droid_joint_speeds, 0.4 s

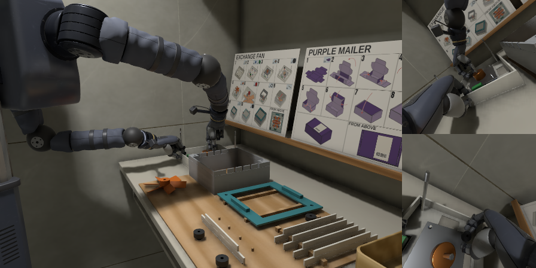R joints 70 32 -96 56 100 -36 -27, 660 -206 843, -5 -6 -100, 73 68 -8, 27, tips 14 25 125, 24 67 125, 6 67 126, -10 40 64, -21 39 57. L joints 12 -6 -49 79 -42 -36 54, 522 -137 823, 47 -19 -86, -81 29 -50, 0, tips 13 -51 119, 16 -61 124, 7 -45 63, -10 -43 56, -22 -42 51. Torso joints 771. Base. Camera -427 -875 1189, 81 54 -22, 55 -83 -3

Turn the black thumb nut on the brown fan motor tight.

[-0.11, -0.28, 0.44, -0.66, 0.37, -0.68, -1.48, 0.94, 0.001, 0.017, 0.000, 0.000, -0.008, 0.003, 0.000, -0.017, 0.000, 0.000, 0.001, 0.004, -0.001, 0.000, 0.006, 0.00, 0.00, 0.00, 0.00, 0.00, 0.00, 0.00, 1.00, 0.000, 0.000, 0.000, 0.000, 0.000, 0.000, 0.000, 0.000, 0.000, 0.000, 0.000, 0.000, 0.000, 0.000, 0.000, 0.000, 0.000, 0.000, 0.000]
